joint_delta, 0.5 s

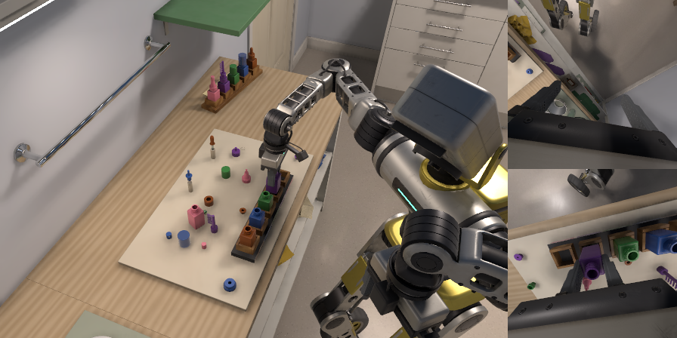R joints 111 104 -116 136 -98 90 -104, 254 -373 907, 0 0 -100, 67 74 0, 35. L joints -13 136 45 106 -40 97 -137, 329 234 1204, 0 0 -100, 0 100 0, 110. Torso joints 394. Base. Camera 640 445 1837, -26 -66 -70, -94 35 1

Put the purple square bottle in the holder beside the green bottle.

R484496485496481475502489 B500500500
